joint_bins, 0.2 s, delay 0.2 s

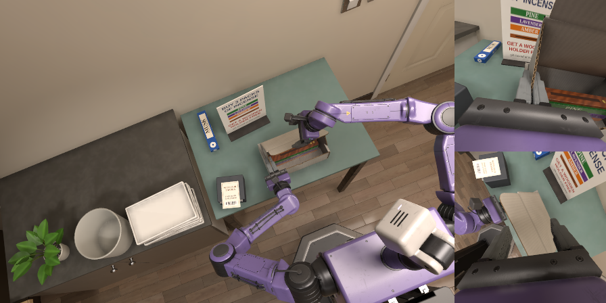R joints 109 20 83 89 82 78 -27, 536 52 327, 21 35 -91, 95 -30 11, 76. L joints 53 52 84 118 -55 83 82, 543 162 124, 98 -2 -21, -2 -100 0, 6. Torso joints 821. Base. Camera 132 282 1488, 36 2 -93, -36 -92 -16

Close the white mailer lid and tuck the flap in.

124 120 124 111 131 134 100 205 128 128 128 128 128 128 128 1 128 128 128 128
